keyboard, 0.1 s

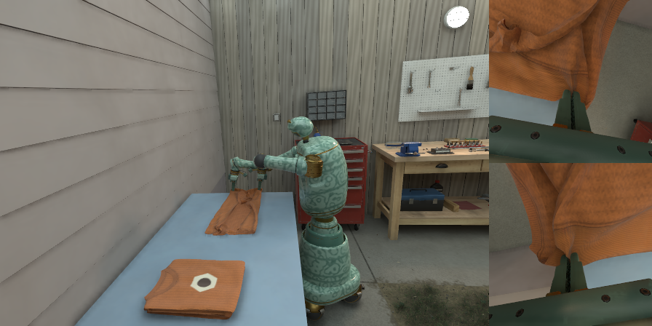R -135 681 1831, -18 98 3, -12 0 -99, 3. L 62 678 1807, -18 98 2, 13 1 99, 2. Base. Camera 723, -2 25 97, 100 7 0

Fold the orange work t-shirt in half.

R> r1 s1 x3 L> a1 r2 s1 x2
